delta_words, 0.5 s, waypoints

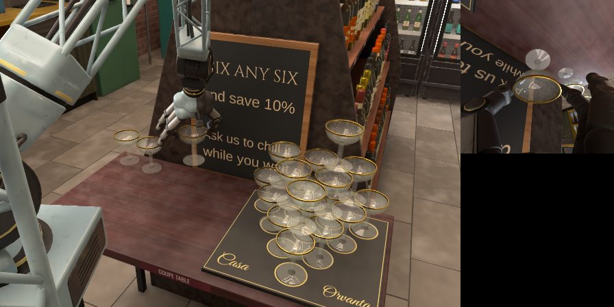R -109 540 1128, -8 91 41, -98 1 -21, 81, tips 0 -54 176, 30 101 174, 0 50 178, -30 101 174. Base. Camera 721, 1 48 88, 100 -2 0

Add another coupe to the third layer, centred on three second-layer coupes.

R right 72 up 69 near 74 cw 6 close 15t500511499i500494503m500483498r500495502 B500500500
